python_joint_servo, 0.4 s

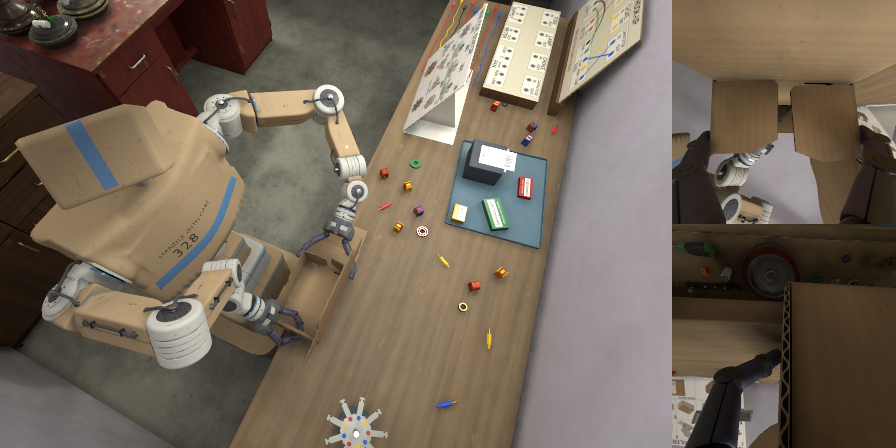R joints 115 -5 -127 125 -73 -37 131, 430 -125 821, 68 0 -73, -1 100 -1, 3, tips 0 -9 144, 0 10 145. L joints 83 46 -102 96 -15 32 -27, 422 72 861, 0 -93 -38, 100 0 0, 126, tips 0 84 138, 0 -85 140. Torso joints 392. Base. Camera 605 -187 1785, -20 39 -90, 91 41 -3
right.servo_j([2.003, -0.086, -2.216, 2.175, -1.279, -0.652, 2.281])
right.gripper.move(0.003)
right.move_thumb(0.000, -0.009, 0.144)
right.move_index(0.000, 0.010, 0.145)
left.servo_j([1.447, 0.797, -1.786, 1.674, -0.254, 0.559, -0.477])
left.gripper.move(0.126)
left.move_thumb(0.000, 0.084, 0.138)
left.move_index(0.000, -0.085, 0.140)
torso.move(0.392)
base.move(0.000, 0.000, 0.000)

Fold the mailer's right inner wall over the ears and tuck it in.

right.servo_j([2.005, -0.063, -2.209, 2.164, -1.256, -0.640, 2.233])
right.gripper.move(0.000)
right.move_thumb(0.000, 0.012, 0.132)
right.move_index(0.000, -0.022, 0.125)
left.servo_j([1.448, 0.790, -1.784, 1.663, -0.255, 0.561, -0.474])
left.move_thumb(0.000, 0.093, 0.131)
left.move_index(0.000, -0.096, 0.132)
